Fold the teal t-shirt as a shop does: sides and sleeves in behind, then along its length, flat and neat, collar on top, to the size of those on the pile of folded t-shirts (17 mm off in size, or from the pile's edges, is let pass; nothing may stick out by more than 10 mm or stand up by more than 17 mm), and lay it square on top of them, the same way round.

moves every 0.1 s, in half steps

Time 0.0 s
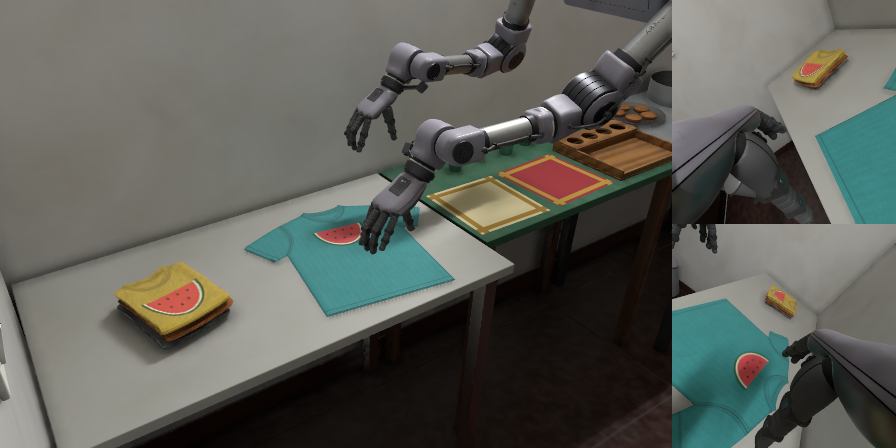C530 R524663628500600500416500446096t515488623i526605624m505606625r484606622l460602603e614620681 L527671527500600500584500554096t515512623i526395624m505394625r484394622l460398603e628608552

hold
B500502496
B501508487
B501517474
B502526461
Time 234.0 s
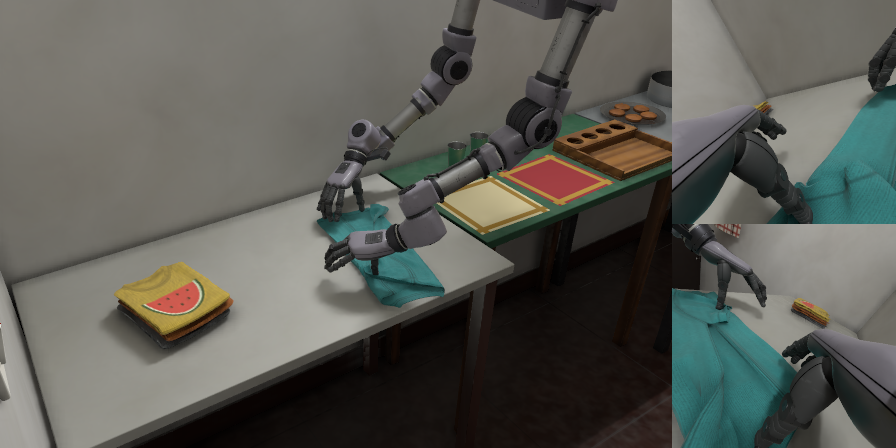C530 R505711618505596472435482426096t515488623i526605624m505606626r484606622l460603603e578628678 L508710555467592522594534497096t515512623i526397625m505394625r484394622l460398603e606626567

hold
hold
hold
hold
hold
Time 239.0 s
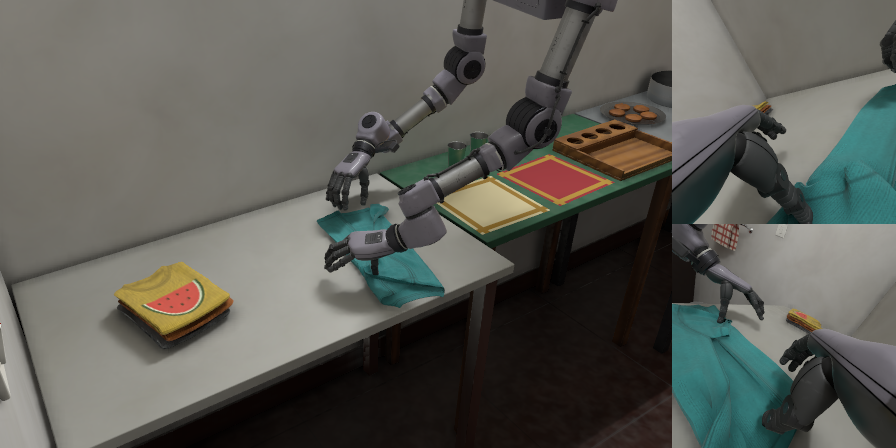C530 R509703619498594465435473429067t515507624i524589626m505588626r486588622l463590609e587629681 L508710555467592522594534496096t515512623i526396625m505394625r484394622l460398603e606626567

R528492504491504509500t500509500i500497500m500500499
R532494506491504509500t500501500i500500499m500498500
R536496506491504509500i500501500m500499500
R536496506491504509500t500496500i500499500m500498500
R538496506491502509500
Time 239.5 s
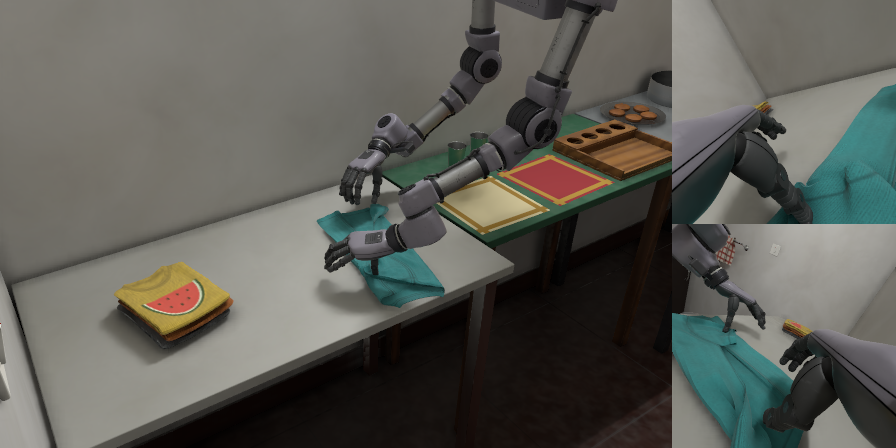C530 R518701620490590458435462434064t515508624i524588626m505587625r486587622l464587609e599628682 L508710555467592522594534496096t515512623i526396625m505394625r484394622l460398603e606626567

R539498508490502507500
R537498508491504509500i500499500
R537500508491504509500
R534506506
R533512508496500502500
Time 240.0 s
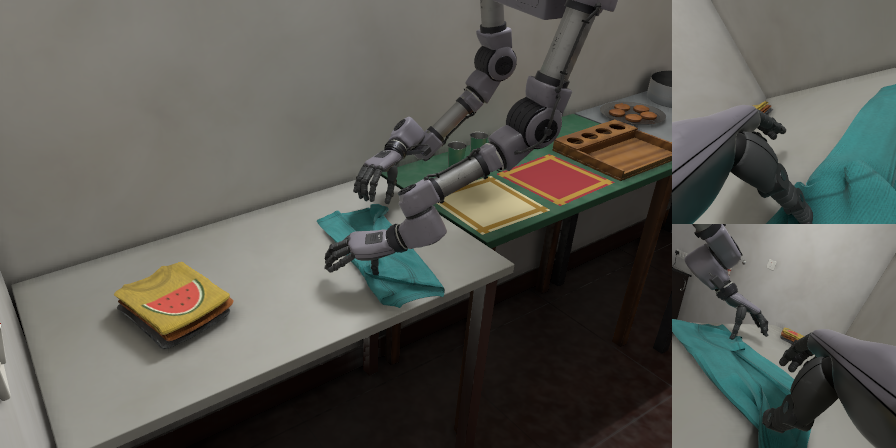C530 R527701621484586452436454439064t515508624i524587626m505587625r486587622l464587609e609627681 L508710555467592522594534496096t515512623i526396625m505394625r484394622l460398603e606626567

R531520508
R526528506
R518530505
R508530503
R500528502
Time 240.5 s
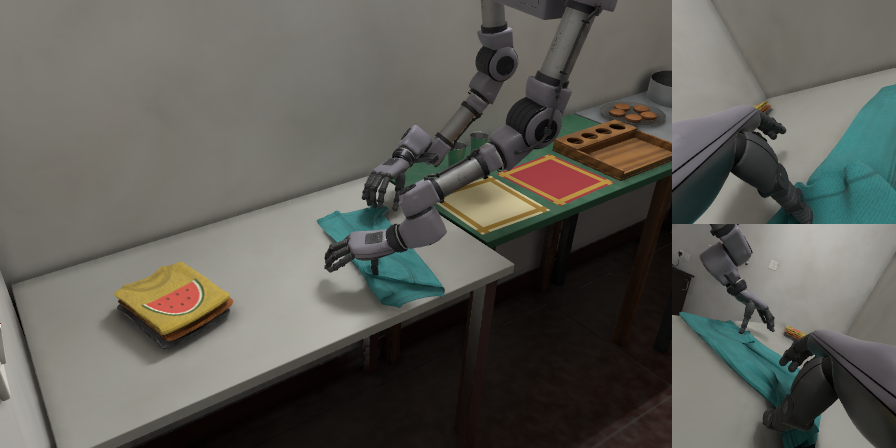C530 R532709623484586451436453439064t515508624i524587626m505587625r486587622l464587609e609627680 L508710555467592522594534497096t515512623i526396625m505394625r484394622l460398603e606626567

R496524500
R492514501
R492506499
R488500499
R488500499
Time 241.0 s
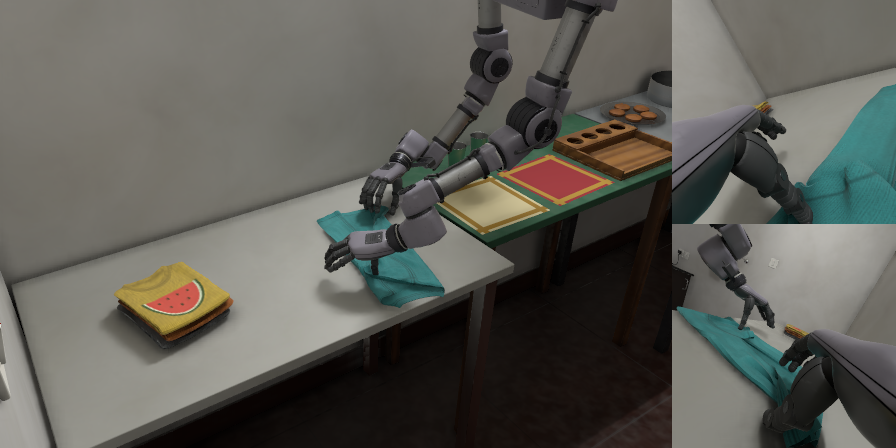C530 R530711623484586451436453439064t515508624i524587626m505587625r486587622l464587609e605628679 L508710555467592522594534497096t515512623i526396625m505394625r484394622l460398603e606626567

R488500499
R488500499
R486500497
R486500499
R486498499
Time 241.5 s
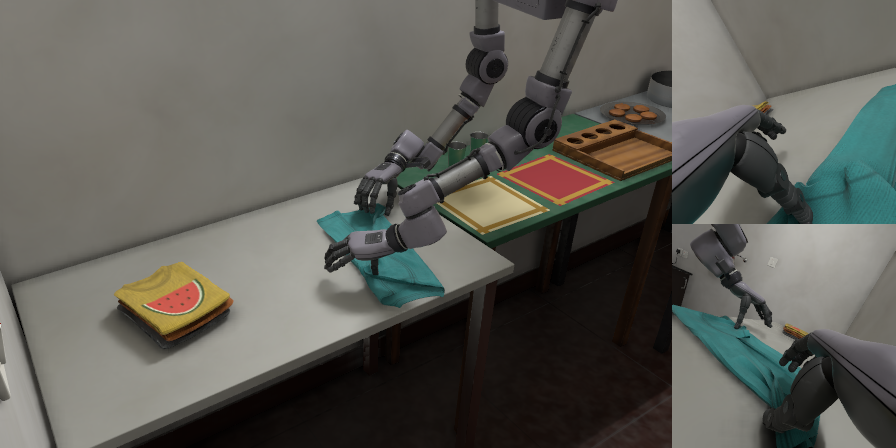C530 R526711622484586451436453439064t515508624i524587626m505587625r486587622l464587609e602628678 L508710555467592522594534497096t515512623i526396625m505394625r484394622l460398603e606626567

R488496501
R488492501
R488490501
R488490501
R490490501
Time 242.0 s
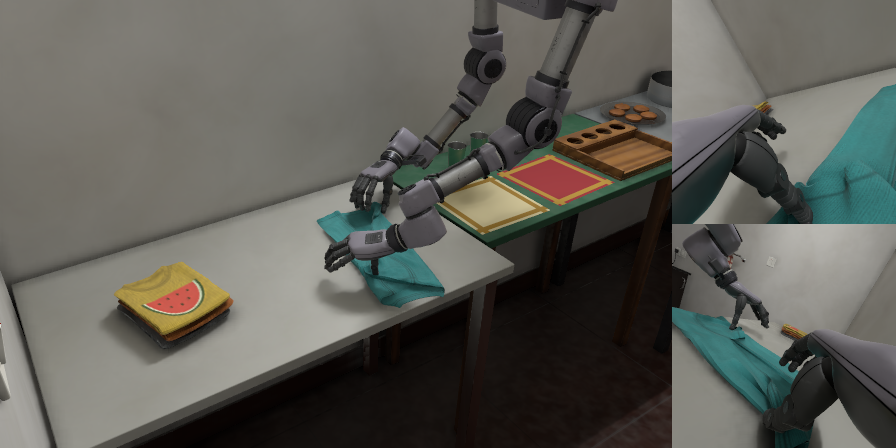C530 R523709622484586451436453439064t515508624i524587626m505587625r486587622l464587609e601628679 L508710555467592522594534497096t515512623i526396625m505394625r484394622l460398603e606626567

R490490501
R492492503
R492494501
R494494500
R496496500
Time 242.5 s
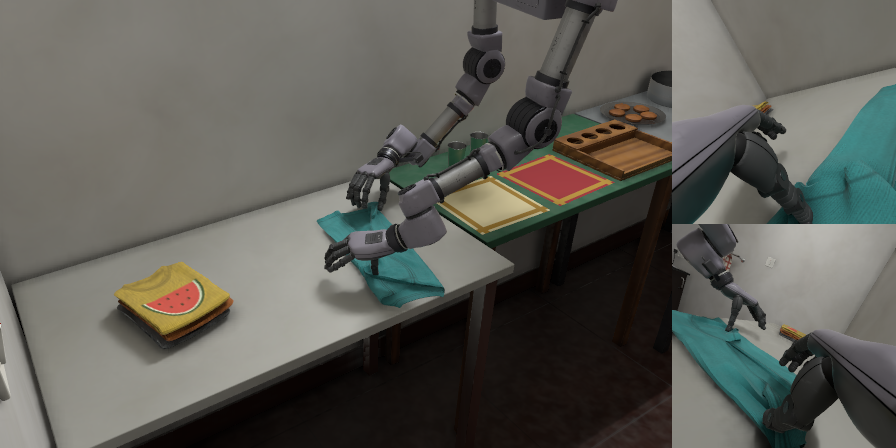C530 R521707623484586451436453439064t515508624i524587626m505587625r486587622l464587609e600628680 L508710555467592522594534497096t515512623i526396625m505394625r484394622l460398603e606626567

hold
hold
hold
R496500502
R492500507
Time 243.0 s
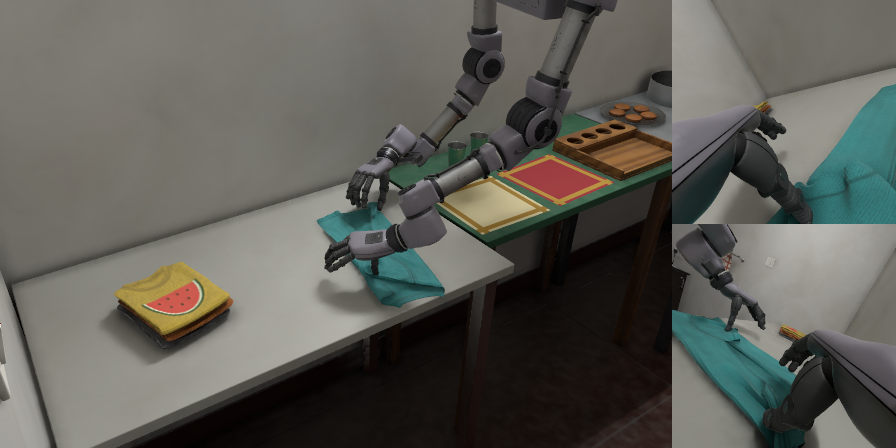C530 R521707623484586451436453439064t515508624i524587626m505587625r486587622l464587609e600628680 L508710555467592522594534497096t515512623i526396625m505394625r484394622l460398603e606626567

R491498509
R491498509
R489500509
R486500507
R484500505
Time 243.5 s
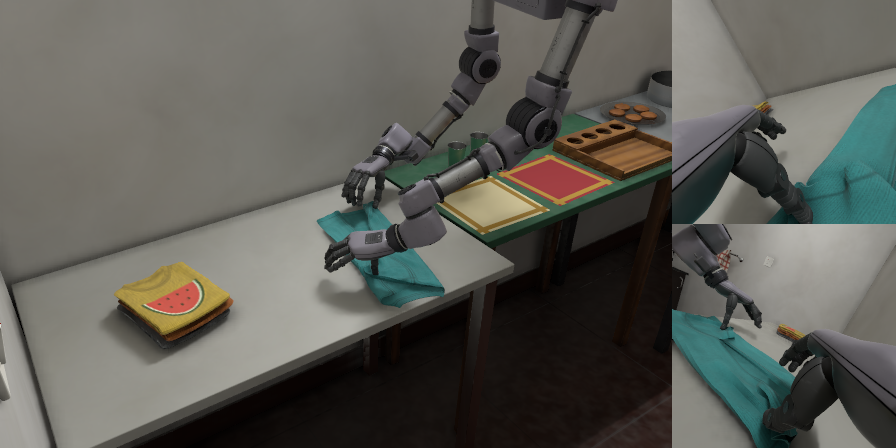C530 R518707625484586451436453439064t515508624i524587626m505587625r486587622l464587609e598629681 L508710555467592522594534497096t515512623i526396625m505394625r484394622l460398603e606626567

R482500503
R480502501
R480502499
R482502497
R480502497
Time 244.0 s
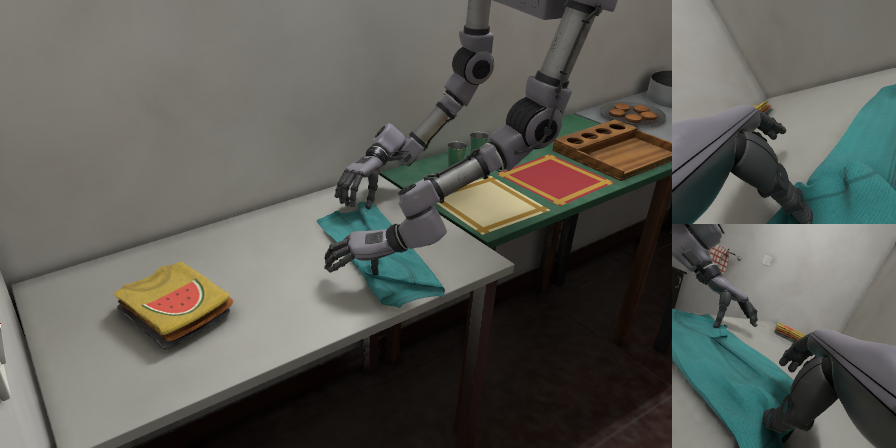C530 R513707625484586451436453439064t515508624i524587626m505587625r486587622l464587609e593629681 L508710555467592522594534497096t515512623i526396625m505394625r484394622l460398603e606626567

R480504497
R480504495
R482502493
R484502493
R484502495
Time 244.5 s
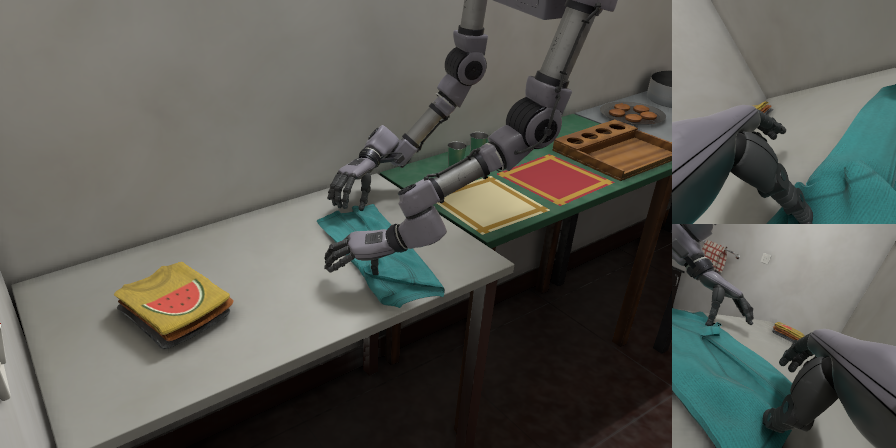C530 R508708624484586451436453439064t515508624i524587626m505587625r486587622l464587609e588629679 L508710555467592522594534497096t515512623i526396625m505394625r484394622l460398603e606626567

R486502495
R486502493
R488502493
R488502495
R490500497
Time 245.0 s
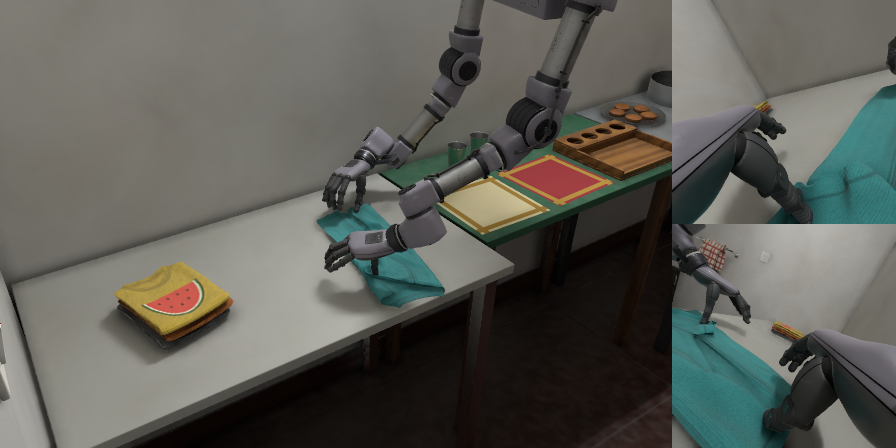C530 R504709622484586451436453439064t515508624i524587626m505587625r486587622l464587609e583629677 L508710555467592522594534497096t515512623i526396625m505394625r484394622l460398603e606626567

R494500496
hold
hold
hold
R500486502t500503500i500497500m500497500r500496500l501496500 L500486500t500493502i500503501m500504501r500503500l501502501
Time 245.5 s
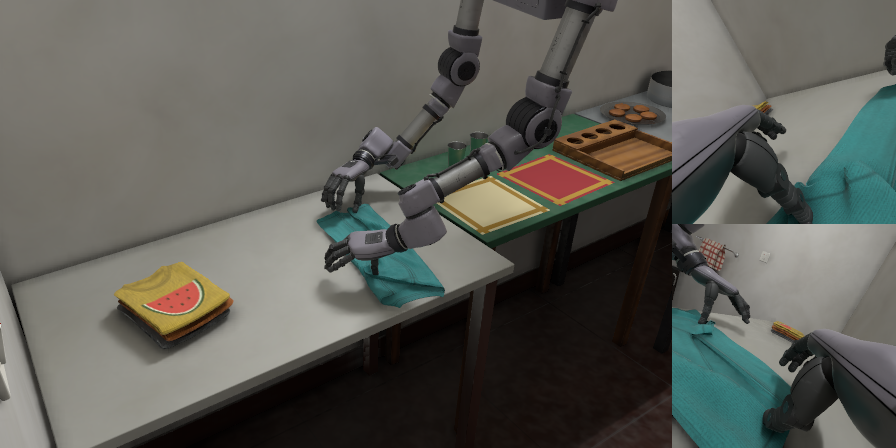C530 R504708622484586451436453439064t515508624i524586626m505587625r486587622l464587609e583628677 L508710555467592522594534496096t515512623i526396625m505394625r484394622l460398603e606626567

R502474500502500500500t500504500i500496500m500495500r500495500l501495500 L500474502t500490501i499507500m500508500r501507500l501505503
R508472501508494497500t500501500i500501500m500499500 L505470512500506496500t500488501i499510500m500511500r501510500l502507503
R514476503516488497500t500510500i500495500m500498500r500495500l501496500 L507476520497510490500t500490501i499510500m500511500r501510500l502507503
R518484505522484497500t500501500i500499500r500499500l500500501 L507484522497514486500t500494499i499509500m500511500r501510500l502507503
R520492505522482495500t500507500i500496500m500497500r500498500l500499500 L510494525497516486500t500497498i499510500m500511500r501510500l501506501
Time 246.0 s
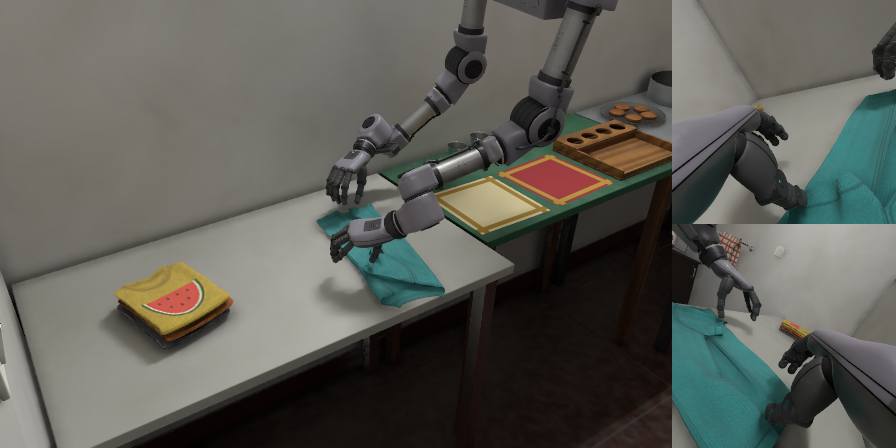C530 R507703623490592461441463429053t515514625i524582626m505582625r486581622l465582610e588629682 L510704559476594523595527489071t515497625i524411626m505410625r485409622l463411609e609627572

R520498503522482495500t500497500i500500499m500499500r500502500l500501500 L509498521497516486500t500494499i499509500m500506500r501511500
R518500503522482495500i500500499 L508500526497516486500t500496500i500503500m500505500r500504500l501505500
R520504503522482495500i500501500 L508502528497516486500t500495500i500502500m500504500r500504500l501504500
R522508503522482495500l500501500 L510506525497516486500t500496500i500502500m500501500
R522512503524482494500 L512510525497516484500t500483499i499509499m500504499
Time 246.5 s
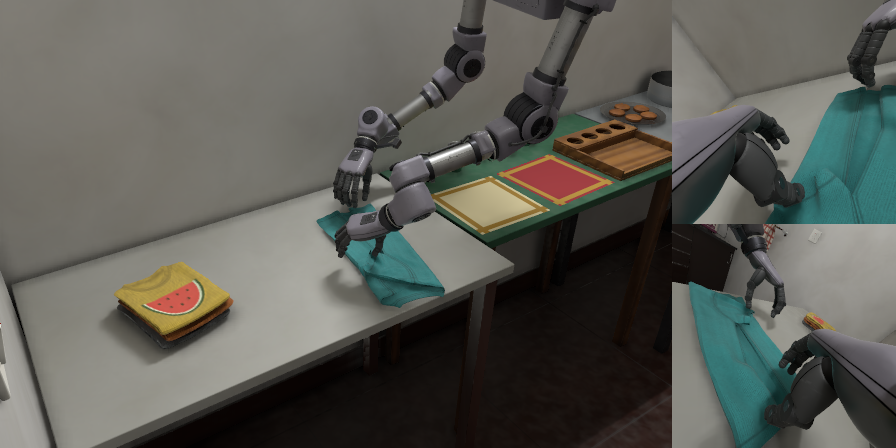C530 R513704624498598479452481414055t515512625i524582625m505582625r486582622l465582610e588629686 L513705566490597522595515474057t515489624i524418626m505417625r486417622l465418609e606626575

R520516503524482494500 L510512525497518484500t500498500i500501500m500501500
R520520503524482494500 L510518527497518486500i500498500
R520526503522482495500 L510522525497516488500
R514534501514488495500 L509530517497510490500
R506538502 L502534506
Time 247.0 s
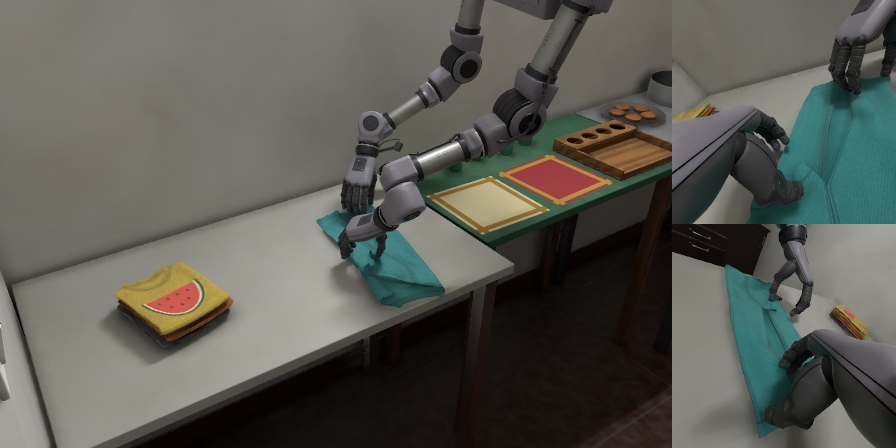C530 R518711626504600497463498407055t515512625i524582625m505582625r486582622l465582610e585629684 L516711571504598521593504462055t515488624i524418626m505418625r486418622l465418609e600624577

R500530500 L500532500500500500500
R500522500 L500522498
R500512500 L500512500
R500506500 L498506500
R500504500
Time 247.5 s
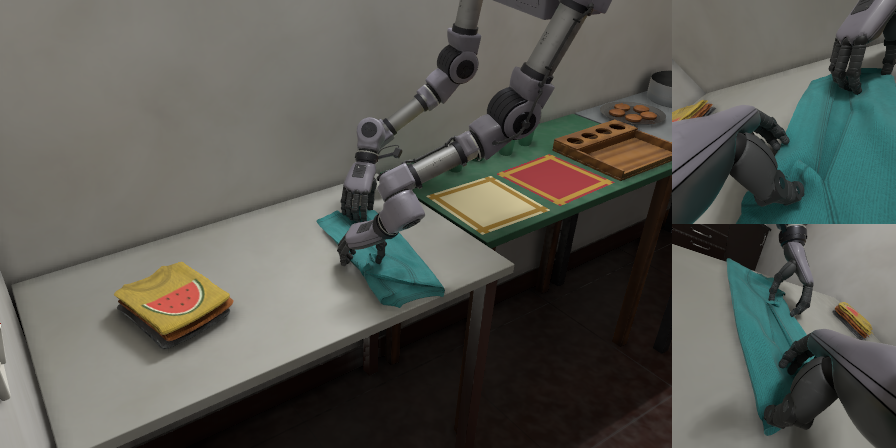C530 R518715625504600496463498407055t515512624i524582625m505582625r486582622l465582610e583628682 L516715571503598521593505463055t516489624i524418626m505418625r486418622l465418609e597623574

R502502500 L502500500t499500500
R502490500 L502488500
R502476498t499500500 L502476500
R505466490500498500500 L505466488498502500500
R509466481500494500500 L508466475494504500500
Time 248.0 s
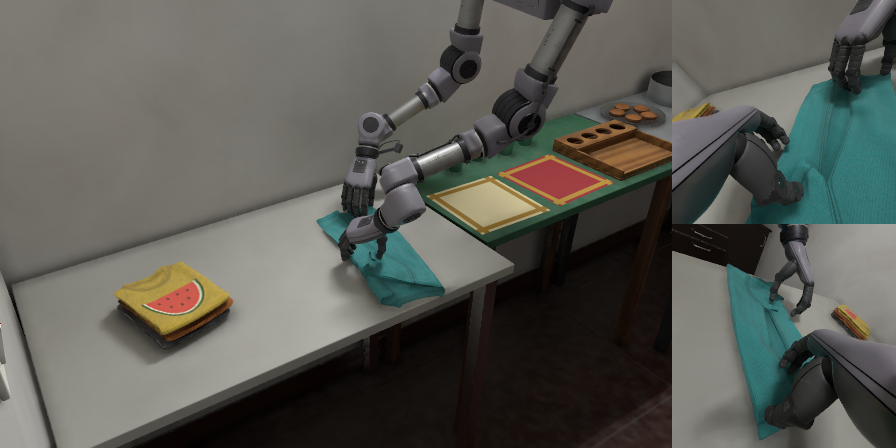C530 R518710624504600497464499407055t515512624i524582625m505582625r486582622l465582610e585629683 L516710570503598520592504462055t515489624i524418626m505418625r486418622l465418609e600624576

R514478471498490500500 L514478463492506503500
R514492467498490500500 L516494463492506503500
R516500465500490500500 L515500459492508503500
R516502463500490500500 L515500457492508503500
R517502461500490500500 L517502453492506503500
